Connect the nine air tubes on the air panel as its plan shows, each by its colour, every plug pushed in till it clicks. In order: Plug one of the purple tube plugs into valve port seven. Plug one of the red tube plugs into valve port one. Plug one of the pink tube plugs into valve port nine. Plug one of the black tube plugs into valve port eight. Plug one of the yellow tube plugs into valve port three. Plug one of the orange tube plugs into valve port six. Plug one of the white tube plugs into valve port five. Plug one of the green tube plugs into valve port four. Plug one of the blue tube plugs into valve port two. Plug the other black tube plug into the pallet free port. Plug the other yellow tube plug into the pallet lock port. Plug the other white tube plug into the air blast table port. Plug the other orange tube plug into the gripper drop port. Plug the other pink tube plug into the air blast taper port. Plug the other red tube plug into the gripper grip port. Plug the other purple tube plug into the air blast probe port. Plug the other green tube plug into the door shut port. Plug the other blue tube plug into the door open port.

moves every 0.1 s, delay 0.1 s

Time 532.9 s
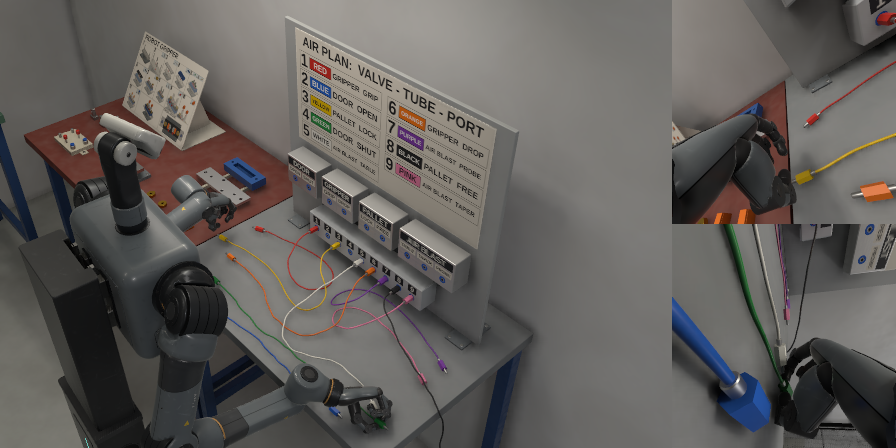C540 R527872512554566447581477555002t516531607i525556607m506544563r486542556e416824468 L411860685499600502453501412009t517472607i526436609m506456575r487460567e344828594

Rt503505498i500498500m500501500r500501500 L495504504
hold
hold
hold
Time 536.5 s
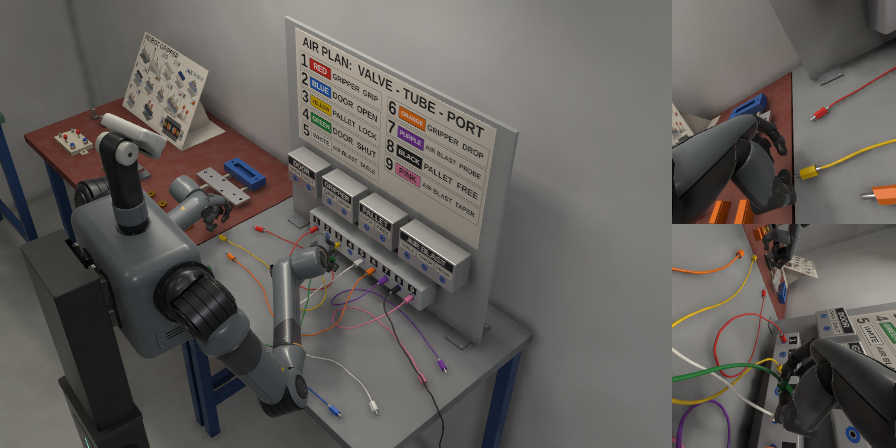C540 R497844625555575538457486589001t516533607i525557609m506545563r486543556e470824499 L409861686500600500458500409009t517472607i526436609m506456575r487460567e345829594

R508520522500495501500
R510521515501498501500
R510518510
R508513505
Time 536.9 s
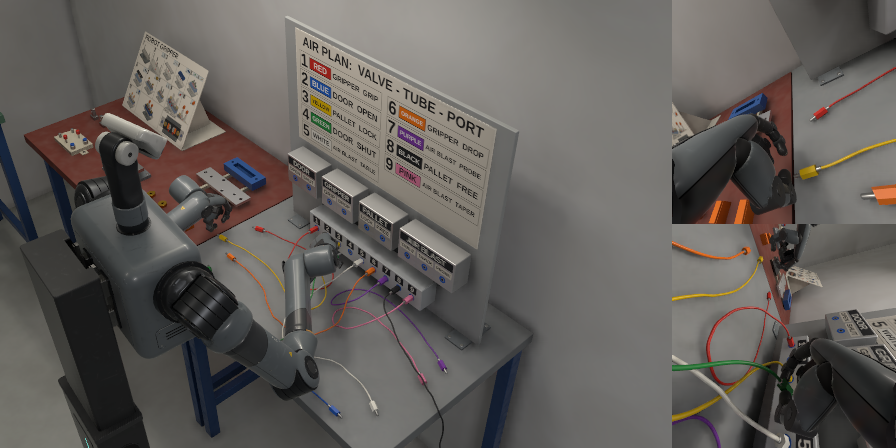C540 R500853635551575542451486586001t516533607i525557609m506545563r486543556e476820509 L409861686500600500458500409009t517472607i526436609m506456575r487460567e345829594

R505508503
R502504501
hold
hold
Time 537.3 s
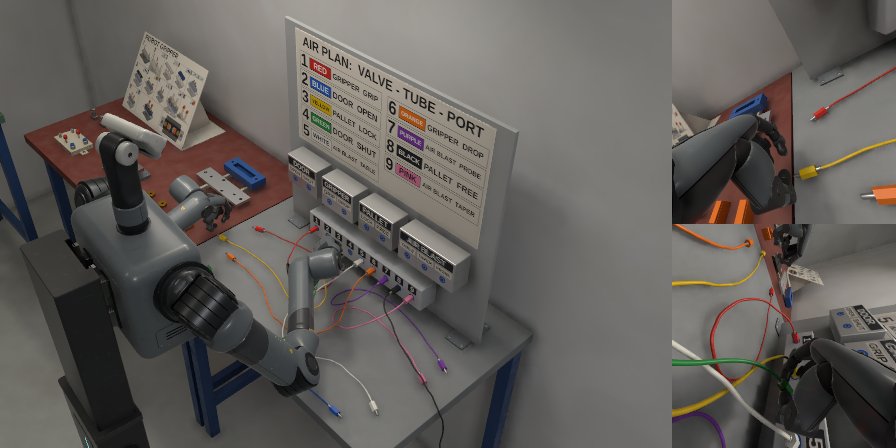C540 R502855636551575542451485586001t516533607i525557609m506545563r486543556e476820510 L409861686500600500458500409009t517472607i526436609m506456575r487460567e345829594

Rt503514494i499486492
hold
hold
hold
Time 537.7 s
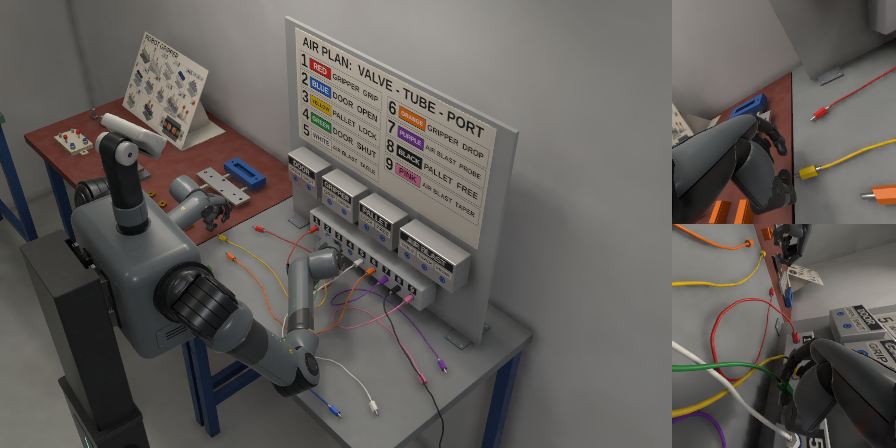C540 R502855636551575542451485586001t515533607i525556609m506545563r486543556e476820509 L409861686500600500458500409009t517472607i526436609m506456575r487460567e345829594

R500500499
hold
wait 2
R504500504499501500500
R508500507
